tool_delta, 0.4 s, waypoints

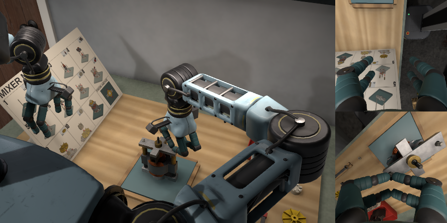R 23 638 613, 0 100 0, -52 0 85, 2, tips 19 -9 108, 19 9 109, -19 7 108, -19 -7 108. L -314 565 654, 1 100 0, -39 1 -92, 74, tips 18 45 131, 19 -45 131, -19 -45 131, -19 45 131. Base. Camera 780, -1 64 77, 100 1 0

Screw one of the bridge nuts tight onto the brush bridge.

R506486501500500594498t500503499i500496498m500498498r500502498 L500500500500500500501t500500500i500500500m500500500 B500500500
